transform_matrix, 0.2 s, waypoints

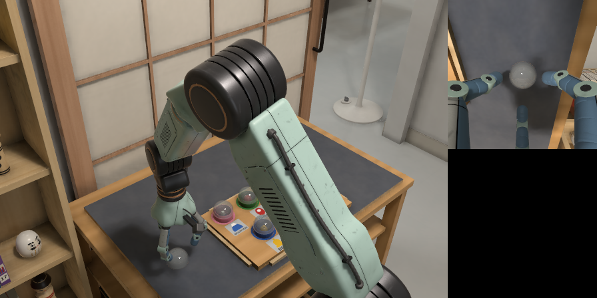R -6 -436 73, 0 0 -100, 87 -50 0, 63, tips 0 -39 146, 34 20 146, -34 20 146. Base. Camera 386 196 861, -52 -62 -58, -76 64 0
matrix: 0.502 0.865 -0.005 -0.006 0.865 -0.502 -0.004 -0.436 -0.006 -0.002 -1.000 0.073; gripper: 0.063; thumb: 0.000 -0.039 0.146; index: 0.034 0.020 0.146; middle: -0.034 0.020 0.146
base: 0.000 0.000 0.000

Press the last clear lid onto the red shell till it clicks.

matrix: 0.501 0.866 -0.005 -0.006 0.866 -0.501 0.006 -0.435 0.002 -0.007 -1.000 0.065; thumb: 0.000 -0.040 0.146
base: -0.001 0.000 0.000
